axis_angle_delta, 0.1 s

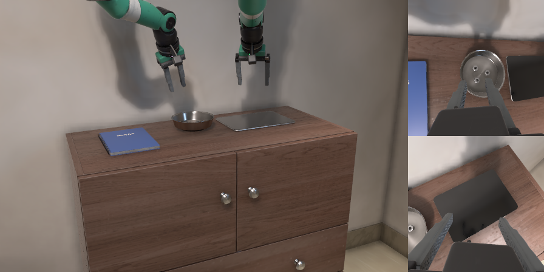R 410 -240 983, 49 -8 -87, -17 -98 0, 80. L 351 14 984, 49 -9 -87, 39 -87 31, 32. Base. Camera -955 -120 1233, 95 4 -31, 3 -100 -2

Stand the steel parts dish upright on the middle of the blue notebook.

right position: 0.0 0.0 0.0; rotation: 0.77 -0.46 0.45 0.1
left position: 0.0 0.0 0.0; rotation: 0.85 0.05 0.53 0.1
base: 0.1 -0.2 1.9
